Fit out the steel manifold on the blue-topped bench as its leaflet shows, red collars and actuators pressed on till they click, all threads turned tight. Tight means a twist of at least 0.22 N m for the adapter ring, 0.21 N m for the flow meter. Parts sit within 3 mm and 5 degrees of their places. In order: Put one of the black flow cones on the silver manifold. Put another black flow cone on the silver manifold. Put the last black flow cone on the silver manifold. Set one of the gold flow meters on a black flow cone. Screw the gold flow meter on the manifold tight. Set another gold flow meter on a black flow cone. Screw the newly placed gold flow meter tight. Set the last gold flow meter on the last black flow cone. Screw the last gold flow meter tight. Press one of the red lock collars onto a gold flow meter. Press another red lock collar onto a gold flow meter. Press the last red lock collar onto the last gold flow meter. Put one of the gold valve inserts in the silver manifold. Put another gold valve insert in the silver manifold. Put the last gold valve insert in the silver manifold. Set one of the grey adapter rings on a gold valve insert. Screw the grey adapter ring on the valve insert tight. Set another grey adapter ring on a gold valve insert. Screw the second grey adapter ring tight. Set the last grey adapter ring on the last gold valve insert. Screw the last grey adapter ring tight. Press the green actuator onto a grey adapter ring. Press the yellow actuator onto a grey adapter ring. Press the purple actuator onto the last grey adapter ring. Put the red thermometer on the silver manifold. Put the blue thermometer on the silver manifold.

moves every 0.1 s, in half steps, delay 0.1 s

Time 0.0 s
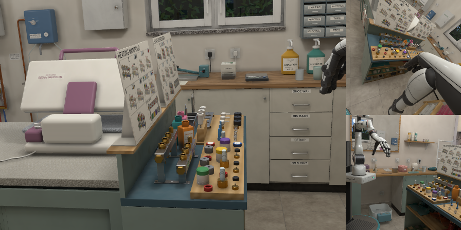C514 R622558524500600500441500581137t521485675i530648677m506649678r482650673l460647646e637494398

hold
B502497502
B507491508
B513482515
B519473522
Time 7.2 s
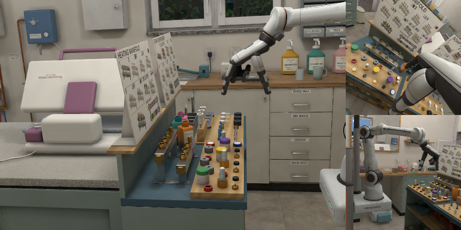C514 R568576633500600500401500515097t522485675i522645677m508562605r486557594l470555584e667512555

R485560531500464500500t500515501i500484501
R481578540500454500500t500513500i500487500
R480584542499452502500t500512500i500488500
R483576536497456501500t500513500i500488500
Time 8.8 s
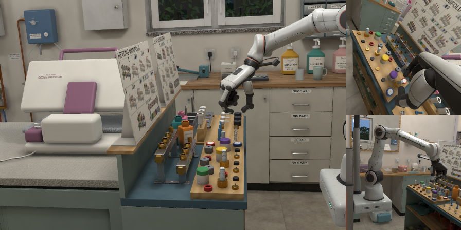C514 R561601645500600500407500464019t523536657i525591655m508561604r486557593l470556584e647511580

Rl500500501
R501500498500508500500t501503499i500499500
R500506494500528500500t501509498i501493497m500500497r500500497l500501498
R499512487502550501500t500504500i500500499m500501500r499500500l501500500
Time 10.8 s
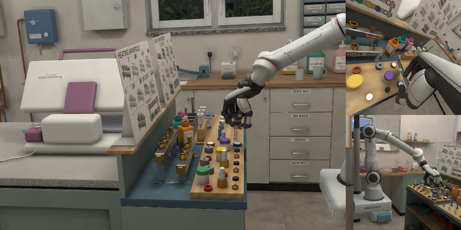C514 R560615637500600500449500586016t524540655i525592656m509562605r486557594l470556585e663511564

R498520488501554498500
R496524488500564500500
R495526487501568498500
R497526486501570498500
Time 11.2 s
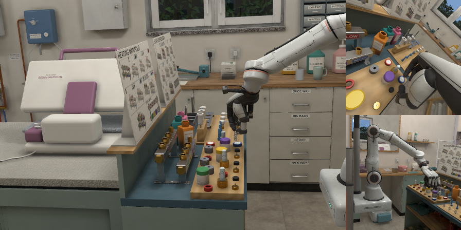C514 R560619635500600501483499599016t524540655i525592656m509562605r486557594l470556585e657510567

R498526484499570497500
R498526484499570497500
R497528486499570497500
R499530487498566499500
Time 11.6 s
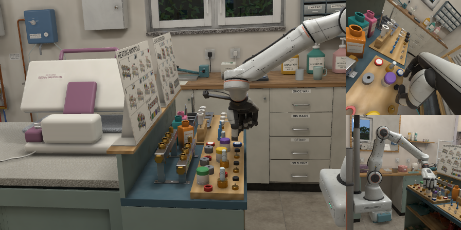C514 R559625632500600502542498591016t524540655i525592656m509562605r486557594l470556585e635513574

R500532489496550498500
R501530492496532498500
R502518496498514499500
R503504499498504499500
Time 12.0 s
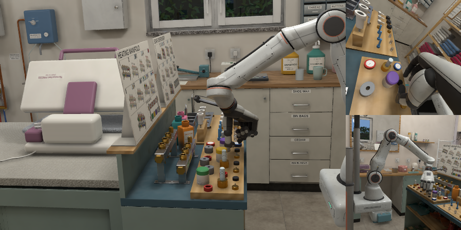C514 R559631630501600502569498572016t524540655i525592656m509562605r486557594l470556585e625516577

hold
hold
hold
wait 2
R503498499
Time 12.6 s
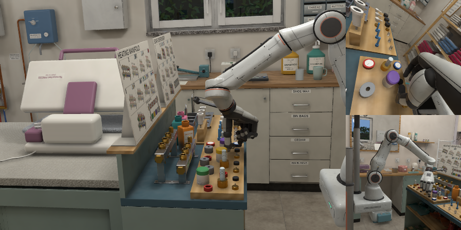C514 R559631630502600501570498572016t524540655i525592656m509562605r486557594l470556585e625516577

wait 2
R502500501
R503510503
R505522504
R505528504
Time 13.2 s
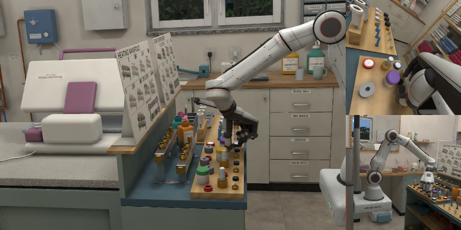C514 R559634630502600501570498572016t524540655i525592656m509562605r486557594l470556585e624516577

R504524502
R502512501
hold
hold
R500506500i499501501
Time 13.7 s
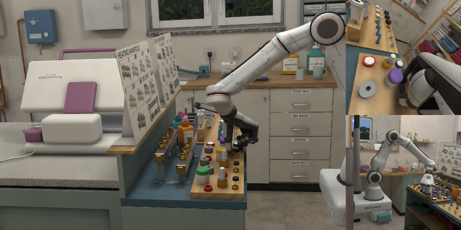C514 R560637631501600501570498571016t524541654i524592655m509562605r486557594l470556585e622517578

R500508500
R502508501500498500500t501500501
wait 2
Rt500505500i500496501
hold
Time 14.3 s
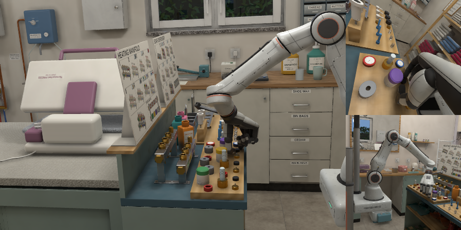C514 R560637631501600501569498572016t524541654i524592656m509562605r486557594l470556585e623517578

hold
Ri500496501
hold
R499508497i500496501
Rt500502501
Rt500503501i500496501
hold
